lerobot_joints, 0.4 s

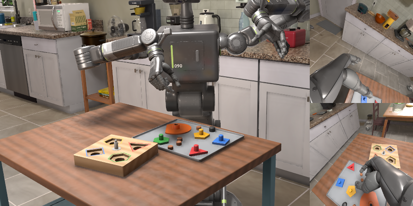R joints 95 36 -74 118 -117 81 -56, 483 -14 210, 8 65 -75, 88 -40 -25, 18, tips 15 24 124, 16 70 126, 6 44 74, -10 40 66, -22 39 60. L joints 19 116 21 138 84 -81 166, 394 333 340, 79 -30 -53, -11 -93 36, 96, tips 15 12 123, 21 -106 124, 4 -106 125, -13 -107 122, -28 -104 102. Torso joints 239. Base. Camera 1944 170 595, -94 -17 -29, -16 99 -6
{"right_j1.pos": 95.1, "right_j2.pos": 35.7, "right_j3.pos": -74.4, "right_j4.pos": 118.2, "right_j5.pos": -117.2, "right_j6.pos": 80.8, "right_j7.pos": -55.5, "right_grip.pos": 19, "right_thumb_x.pos": 15.5, "right_thumb_y.pos": 23.8, "right_thumb_z.pos": 124.4, "right_index_x.pos": 15.6, "right_index_y.pos": 69.6, "right_index_z.pos": 125.6, "right_middle_x.pos": 6.3, "right_middle_y.pos": 43.7, "right_middle_z.pos": 74.4, "right_ring_x.pos": -9.9, "right_ring_y.pos": 40.2, "right_ring_z.pos": 66.1, "right_little_x.pos": -21.7, "right_little_y.pos": 39.5, "right_little_z.pos": 59.7, "left_j1.pos": 19.5, "left_j2.pos": 115.8, "left_j3.pos": 20.8, "left_j4.pos": 138.4, "left_j5.pos": 84.3, "left_j6.pos": -80.6, "left_j7.pos": 166.4, "left_grip.pos": 100, "left_thumb_x.pos": 15.0, "left_thumb_y.pos": 12.0, "left_thumb_z.pos": 123.1, "left_index_x.pos": 21.1, "left_index_y.pos": -105.6, "left_index_z.pos": 124.2, "left_middle_x.pos": 4.0, "left_middle_y.pos": -106.2, "left_middle_z.pos": 125.3, "left_ring_x.pos": -12.6, "left_ring_y.pos": -106.9, "left_ring_z.pos": 121.5, "left_little_x.pos": -28.2, "left_little_y.pos": -104.4, "left_little_z.pos": 102.2, "t1.pos": 238.8, "forward.pos": 0.0, "left.pos": 0.0, "turn_left.pos": 0.0}

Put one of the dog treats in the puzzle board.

{"right_j1.pos": 104.7, "right_j2.pos": 27.4, "right_j3.pos": -94.1, "right_j4.pos": 121.9, "right_j5.pos": -127.3, "right_j6.pos": 88.3, "right_j7.pos": -31.1, "right_grip.pos": 19, "right_thumb_x.pos": 15.4, "right_thumb_y.pos": 24.0, "right_thumb_z.pos": 124.4, "right_index_x.pos": 15.4, "right_index_y.pos": 69.8, "right_index_z.pos": 125.7, "right_middle_x.pos": 6.0, "right_middle_y.pos": 43.7, "right_middle_z.pos": 74.9, "right_ring_x.pos": -9.9, "right_ring_y.pos": 40.0, "right_ring_z.pos": 66.6, "right_little_x.pos": -21.3, "right_little_y.pos": 39.7, "right_little_z.pos": 59.5, "left_j1.pos": 19.4, "left_j2.pos": 115.7, "left_j3.pos": 20.6, "left_j4.pos": 138.5, "left_j5.pos": 84.1, "left_j6.pos": -80.5, "left_j7.pos": 166.5, "left_grip.pos": 100, "left_thumb_x.pos": 15.0, "left_thumb_y.pos": 11.9, "left_thumb_z.pos": 123.1, "left_index_x.pos": 21.1, "left_index_y.pos": -105.6, "left_index_z.pos": 124.2, "left_middle_x.pos": 4.0, "left_middle_y.pos": -106.2, "left_middle_z.pos": 125.3, "left_ring_x.pos": -12.6, "left_ring_y.pos": -106.9, "left_ring_z.pos": 121.5, "left_little_x.pos": -28.2, "left_little_y.pos": -104.4, "left_little_z.pos": 102.2, "t1.pos": 239.6, "forward.pos": -0.1, "left.pos": 0.2, "turn_left.pos": 0.0}
